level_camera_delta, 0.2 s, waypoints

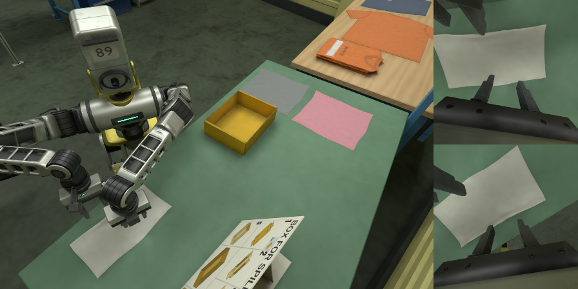R -363 726 350, 8 99 -12, -85 0 -53, 49. L -238 725 321, -8 99 12, 85 0 52, 48. Base. Camera 1622, 1 76 65, 100 -2 0

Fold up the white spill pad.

R516514509499484500500 L494514486501484500500 B500500500
